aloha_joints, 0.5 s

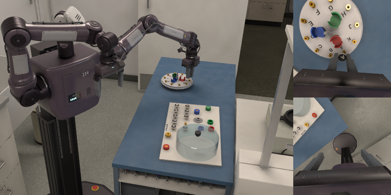R joints 166 10 -110 107 -52 69 -161, 305 38 1217, 0 0 -100, 0 -100 0, 110. L joints 5 118 -68 62 -40 52 64, 149 795 951, 0 -1 -100, 7 100 -1, 23. Torso joints 705. Base. Camera 1333 -785 1952, -60 61 -51, 71 71 1
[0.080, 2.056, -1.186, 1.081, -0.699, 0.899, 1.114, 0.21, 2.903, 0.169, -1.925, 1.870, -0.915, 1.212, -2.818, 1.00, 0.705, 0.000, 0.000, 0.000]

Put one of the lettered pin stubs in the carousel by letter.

[0.069, 2.038, -1.189, 1.047, -0.692, 0.910, 1.107, 0.00, 2.903, 0.169, -1.925, 1.869, -0.915, 1.212, -2.818, 1.00, 0.705, 0.000, 0.000, 0.000]
